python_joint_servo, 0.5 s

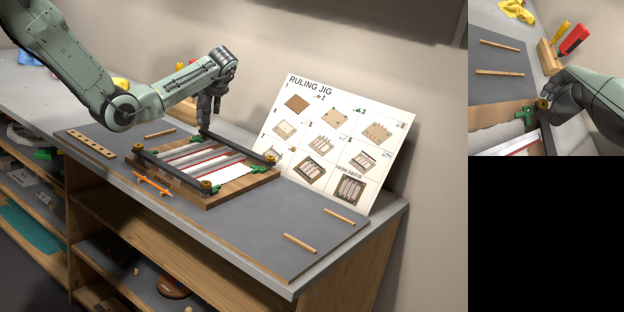R joints 8 33 78 29 -90 -52, 725 18 844, -1 -2 -100, 66 75 -2, 31, tips 20 31 148, 31 81 150, 8 81 150, -13 48 79. Torso joints 591. Base. Camera -349 -937 1406, 72 55 -42, 64 -75 12
arm.servo_j([0.143, 0.578, 1.367, 0.511, -1.564, -0.901])
arm.gripper.move(0.031)
arm.move_thumb(0.020, 0.031, 0.148)
arm.move_index(0.031, 0.081, 0.150)
arm.move_middle(0.008, 0.081, 0.150)
arm.move_ring(-0.013, 0.048, 0.079)
torso.move(0.591)
base.move(0.000, 0.000, 0.000)

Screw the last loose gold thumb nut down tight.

arm.servo_j([0.161, 0.785, 0.975, 0.643, -1.739, -1.482])
arm.move_thumb(0.019, 0.032, 0.148)
arm.move_ring(-0.013, 0.049, 0.079)
